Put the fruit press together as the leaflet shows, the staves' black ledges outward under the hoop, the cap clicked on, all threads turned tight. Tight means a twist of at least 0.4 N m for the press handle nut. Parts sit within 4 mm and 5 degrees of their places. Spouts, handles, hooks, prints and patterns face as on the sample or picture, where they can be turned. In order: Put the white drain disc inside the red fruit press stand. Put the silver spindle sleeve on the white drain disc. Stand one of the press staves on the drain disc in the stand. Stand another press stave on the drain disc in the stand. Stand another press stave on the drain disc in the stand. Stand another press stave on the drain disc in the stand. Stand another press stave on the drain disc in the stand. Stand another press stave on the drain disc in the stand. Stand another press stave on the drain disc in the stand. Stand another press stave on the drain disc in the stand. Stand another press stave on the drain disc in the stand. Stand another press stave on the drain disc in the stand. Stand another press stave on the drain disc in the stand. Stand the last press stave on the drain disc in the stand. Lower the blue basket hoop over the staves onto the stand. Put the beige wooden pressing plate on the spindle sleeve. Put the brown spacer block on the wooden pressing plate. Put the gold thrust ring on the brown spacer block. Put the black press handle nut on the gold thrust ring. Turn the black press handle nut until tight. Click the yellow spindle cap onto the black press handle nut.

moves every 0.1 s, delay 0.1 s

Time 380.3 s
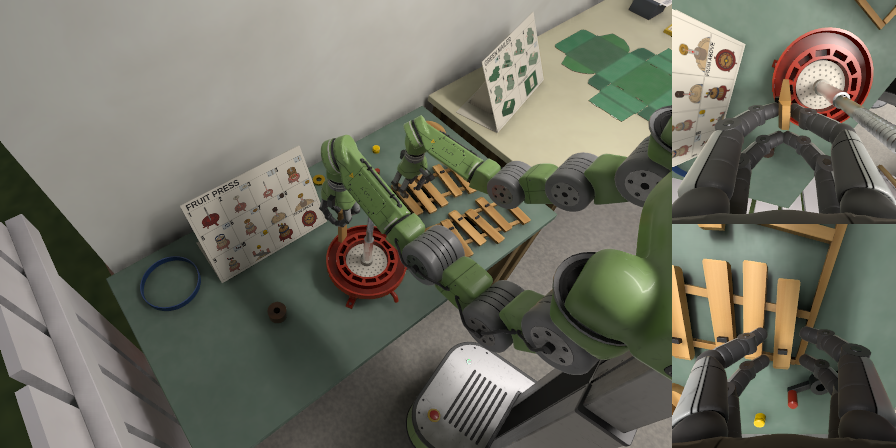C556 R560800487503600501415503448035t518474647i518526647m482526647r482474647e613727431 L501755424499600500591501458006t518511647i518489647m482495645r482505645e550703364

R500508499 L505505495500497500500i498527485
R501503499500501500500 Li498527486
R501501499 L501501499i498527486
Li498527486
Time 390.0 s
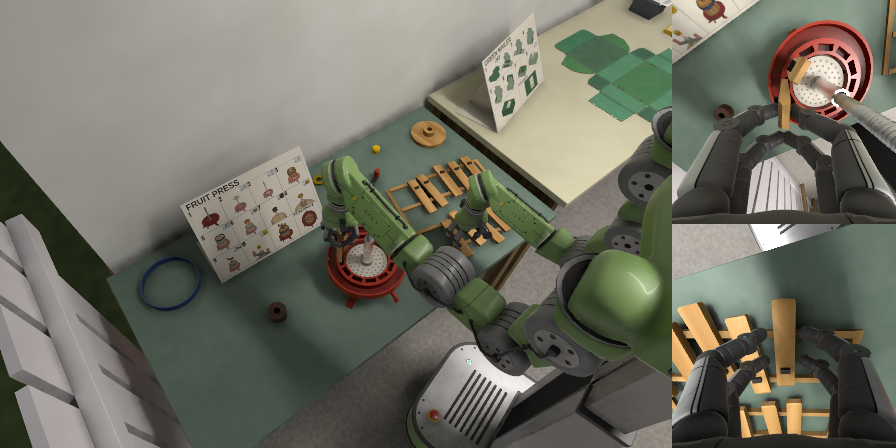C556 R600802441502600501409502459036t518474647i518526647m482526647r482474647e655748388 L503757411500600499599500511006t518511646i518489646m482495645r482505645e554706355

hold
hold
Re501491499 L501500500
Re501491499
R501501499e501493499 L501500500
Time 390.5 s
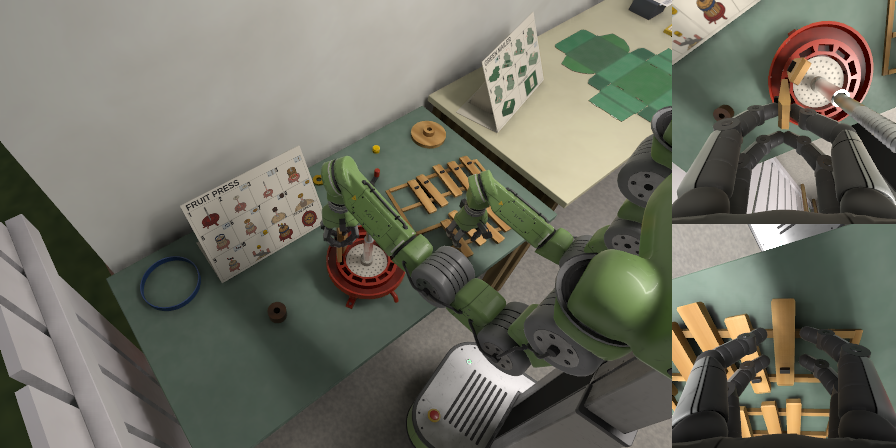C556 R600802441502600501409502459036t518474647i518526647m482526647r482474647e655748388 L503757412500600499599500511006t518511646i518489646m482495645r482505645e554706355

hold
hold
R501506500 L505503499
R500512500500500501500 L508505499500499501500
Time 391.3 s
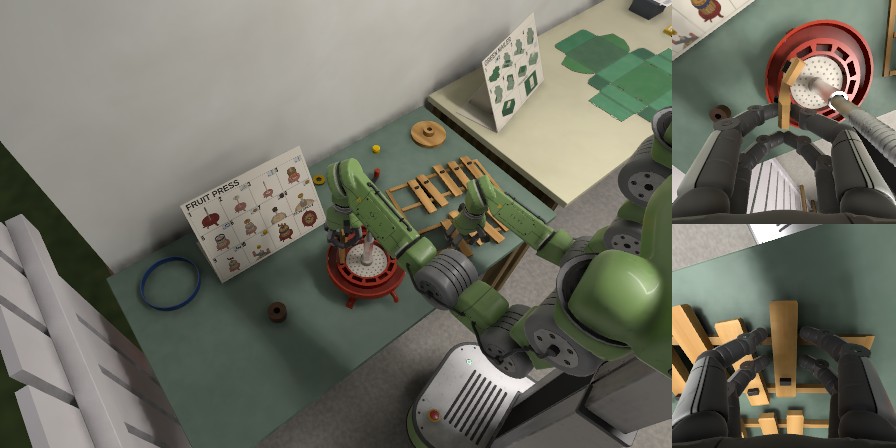C556 R600809441501600500409501459036t518474647i518526647m482526647r482474647e656748388 L505760412499600499599501512006t518511646i518489646m482495645r482505645e556708354

R500506500 L500509499
L501508499
L501504499
hold
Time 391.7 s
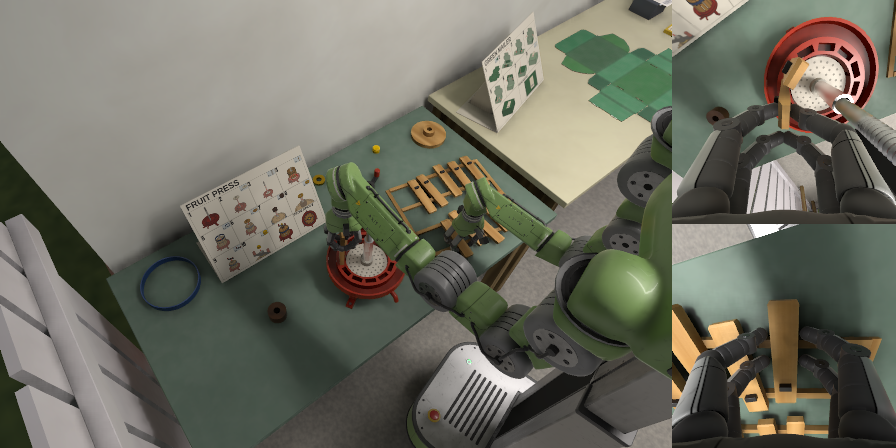C556 R600811441501600501409501459036t518474647i518526647m482526647r482474647e656748388 L505763412499600499599501512006t518511646i518489646m482495645r482505645e556709354

hold
L500501499
Rt500503500i500496500m500497500r500503500 L500502499t500487494i500520491m500517491r500482491
Rt500505500i500494500m500495500r500505500 L500506499t500495498i500507497m500506497r500494497
Rt500505500m500495500r500505500 L501510499t500501500i500499500m500499500r500501500
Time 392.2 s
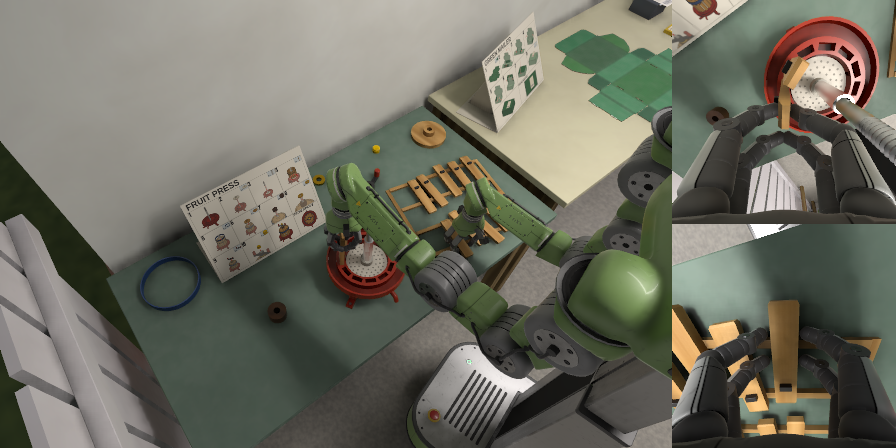C556 R600811441501600501409501459033t518476647i518524647m482524647r482475647e656748388 L505763412499600499599501512007t518511646i518488647m482495645r482505646e556710354

Rt500505500i500494500m500495500r500505500 L501509499t500501500i500499500m500499500r500501500
Rt500502499i500497499m500498499r500502499 L501506499t500502500i500499500m500499500r500501500
Rt500507498i500490497m500491497r500509497 Lt500502500i500498500m500498500r500502500
Rt500512496i500482493m500484494r500517494 L501500499t500506500i500495500m500493500r500507500
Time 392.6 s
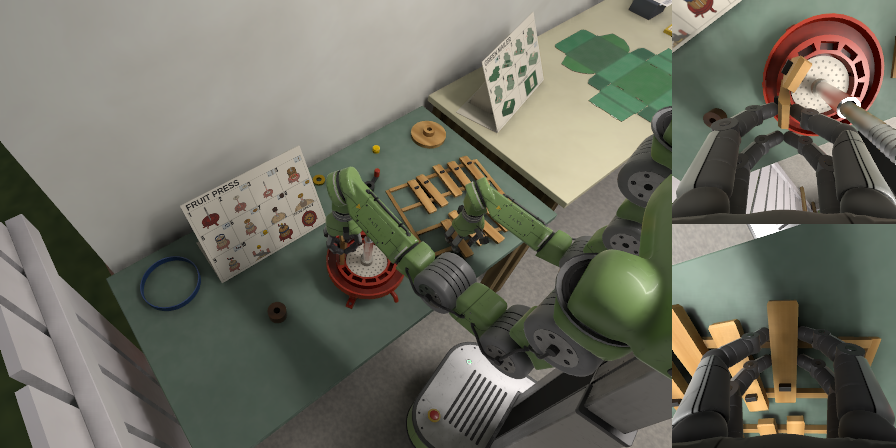C556 R600811441501600501409501459027t518478647i518522647m482522647r482478647e656748388 L505766412499600499599501512011t518513646i518486647m482492646r482507646e556711354

Rt500515494i500478491m500480492r500521492 L500492499t500508500i500492499m500488500r500512500
R500500500 L501484498501501499500t500506500i500494500m500489501
R500492500i500479492 L503478488503507497500i500497500r500508501
R499482500499497500500t500513495r500519493 L507479477506515495500
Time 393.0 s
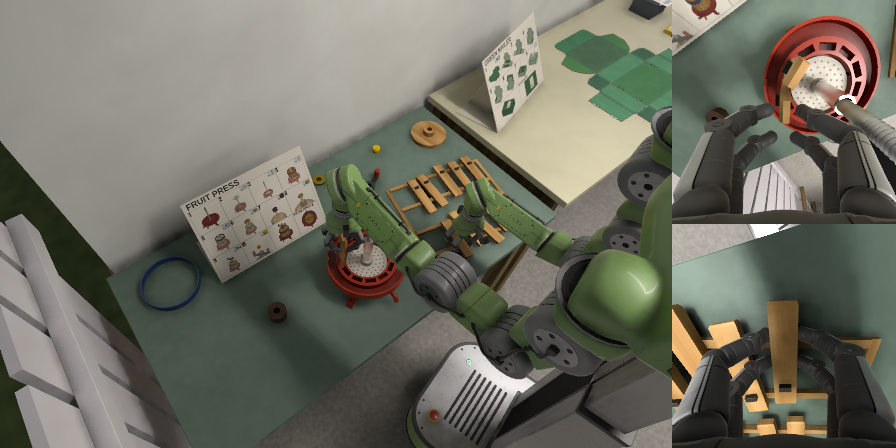C556 R600810442501600500409501459025t518480646i518520647m482521646r482480646e655748388 L505761411500600501600500510026t518521646i518479647m482482646r482518646e556709352

R494475503496485501500 L515491469513524493500m500498500
R489474509493471501500 L524507467519530491500r500501500
R484480514491459502500 L535516479523531492500e522529463
R480488516489451504500e483494518 L544518497527530495500e527531469
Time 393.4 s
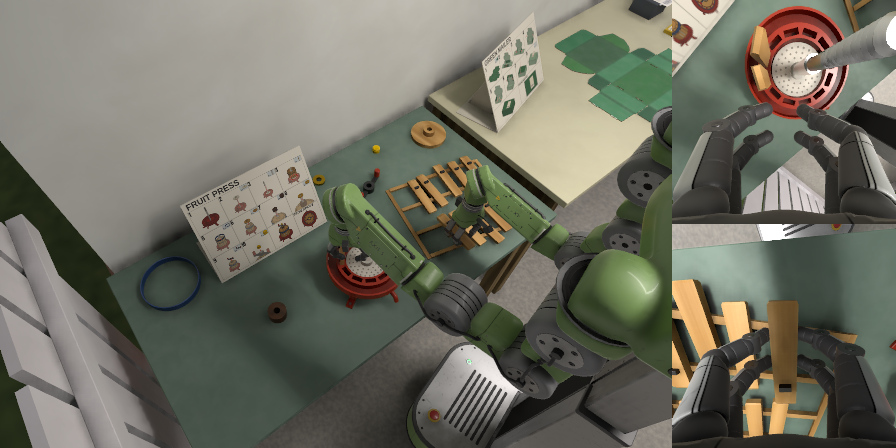C556 R597800444500600493425496434025t518480646i518520647m482521646r482480646e648746395 L513759399514597520596492472026t518521646i518479647m482479647r482521647e563717336

R479492518488448506500e469488536 L549519512529528499500
R479493519487448507500e468483538 L551518520530527504500
R479492519487449511500e470479537 L550515527531527511500
R480492517488449514500e473478535 L548512532531526517500
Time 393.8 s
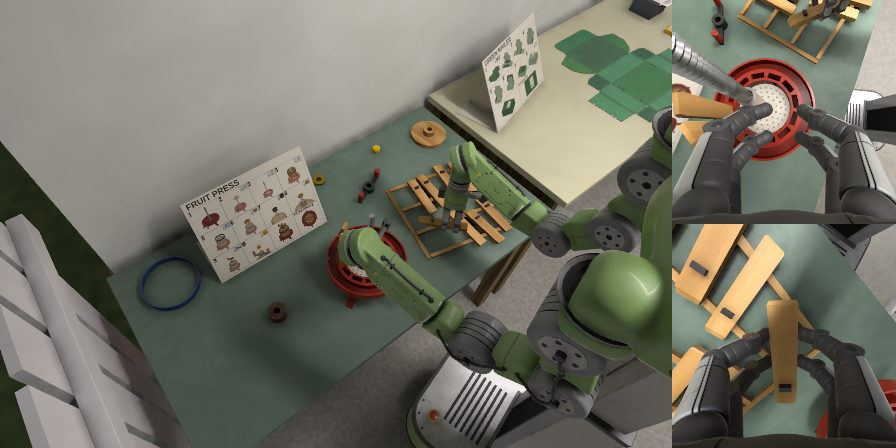C556 R587795453502596473503473404025t518480646i518520647m482521646r482480646e636740411 L537766408527580553572520433026t518521646i518479647m482479646r482521647e578730324

R480491516488450517500e474476535 L544509537531525524500
R480492516488451518500 L540507540530524529500
R481493516488453520500 L536506540527520531500
R481493516488456521500 L532506539523516530500
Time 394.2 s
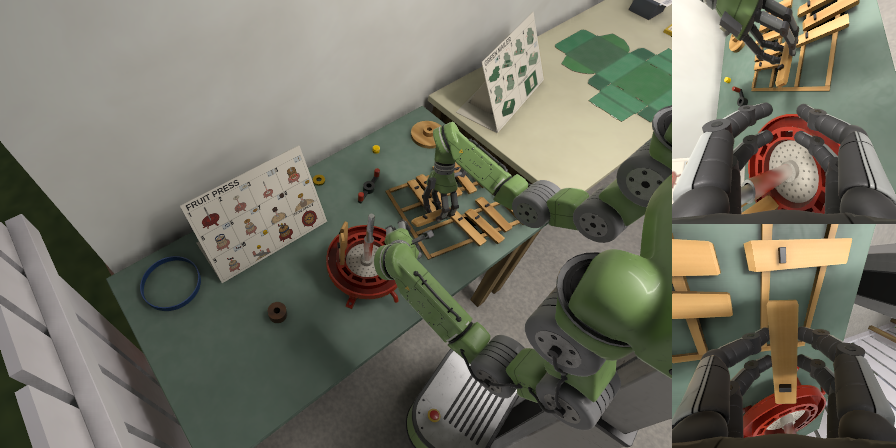C556 R578791460502590457573469439025t518480646i518520647m482521646r482480646e624729427 L554769425521562576529570434026t518521646i518479647m482479646r482521647e588739317

R484495513490463519500 L524509534516511523500
R487495511492471517500 L516511528510506514500
R491497507495480513500 L510511520505503506500
R494498504497487509500 L505509513
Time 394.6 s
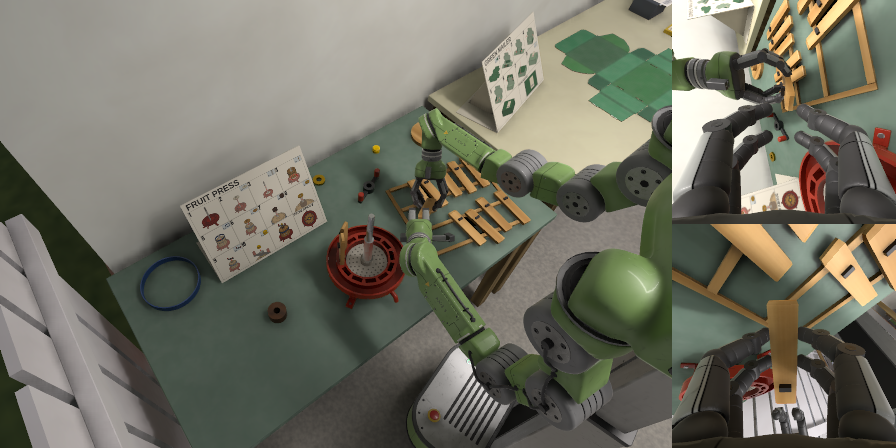C556 R572788465503584447597485481025t518480646i518520647m482521646r482480646e616718438 L561772438517554583504584445026t518521646i518479647m482479646r482521647e588742318

R498499501499493504500 L502505506
R500499500500498501500
L501501499
R500501499
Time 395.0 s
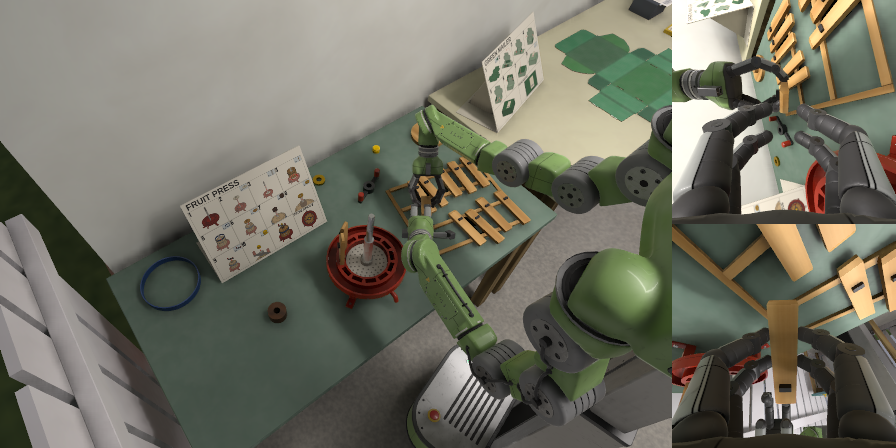C556 R571788465503584446599489488025t518480646i518520647m482521646r482480646e615717440 L562773440517553583504584446026t518521646i518479647m482479646r482521647e588742319

hold
hold
hold
L500501499
hold
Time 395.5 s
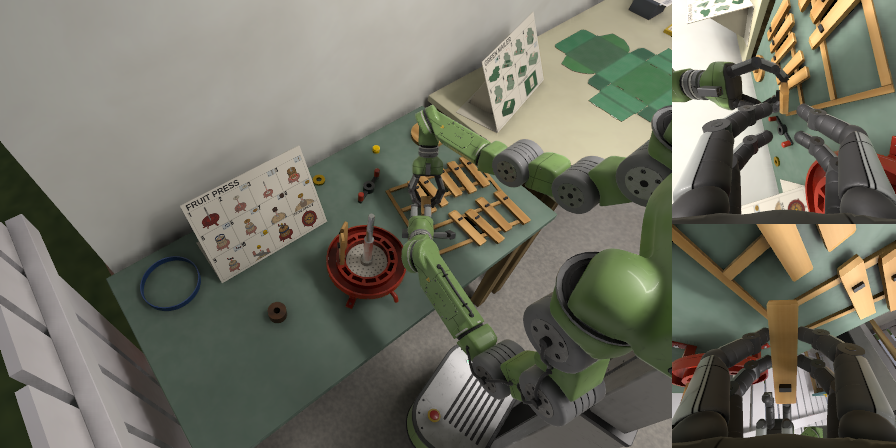C556 R571788465503584446599488487025t518480646i518520647m482521646r482480646e615717440 L562774440517553583504584446026t518521646i518479647m482479646r482521647e588742319

hold
L501504503t500497500i500503500m500503500r500497500
L502507508t500495500i500505500m500505500r500495500
L502509512i500505500r500495500
L503509514t500495500i500505500m500505500r500495500
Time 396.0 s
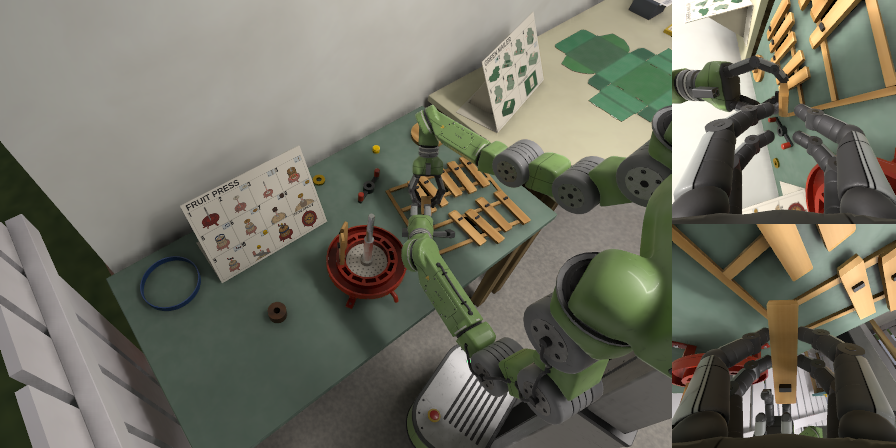C556 R571788465503584446599488487025t518480646i518520647m482521646r482480646e615717440 L562776443517553583504584446018t518517646i518483647m482483647r482517647e587742322

L503508512t500495500i500505500m500505500r500495500
L502506508t500495500i500505500m500505500r500495500
L501504503t500495500i500505500m500505500r500495500
Lt501500500i500501500m500505500r500495500
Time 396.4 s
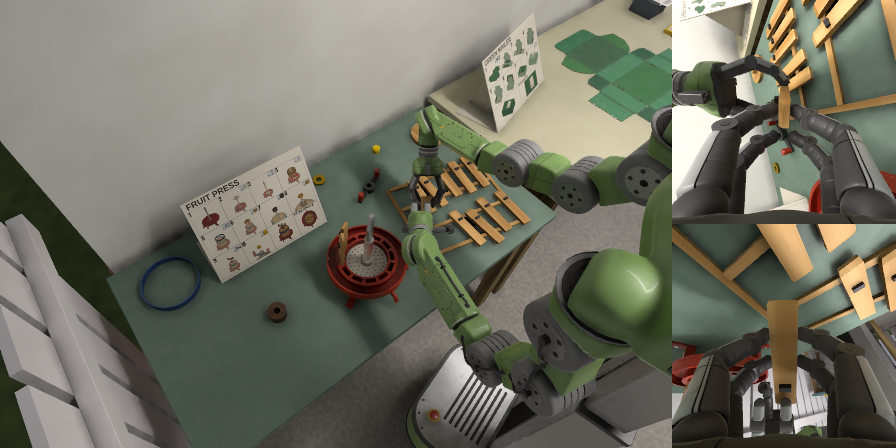C556 R571788465503584446599488487025t518480646i518520647m482521646r482480646e615717440 L563779447517553583504584446009t518512647i518487647m482488647r482512647e585742325

Lm500505500r500495500
Lm500505500r500494500
Lt500498500i500503499m500501500r500499500
Lt500491497i500513495m500509495r500491495
Lt500485493i500522489m500518489r500482489
